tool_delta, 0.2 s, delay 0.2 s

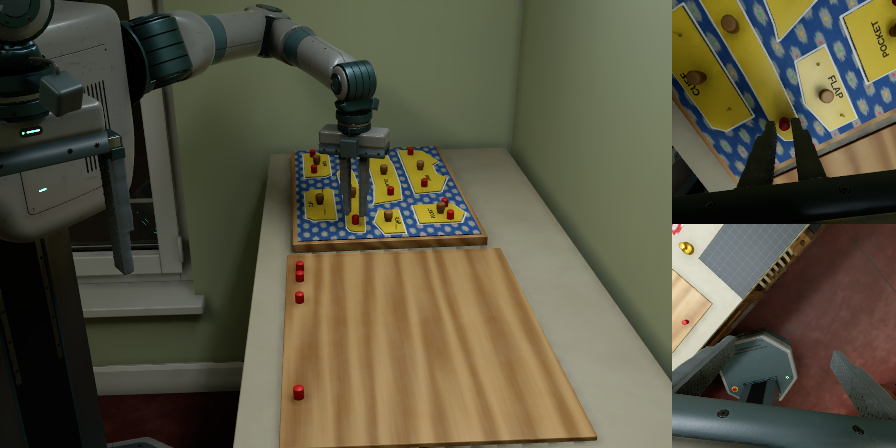R -270 346 626, 0 100 0, -79 0 -61, 128. L 28 618 1397, 0 100 0, 96 0 -29, 20. Base. Camera 677, -1 42 91, 100 2 0

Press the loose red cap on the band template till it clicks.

R500500500 L500500506500500500480 B500500500
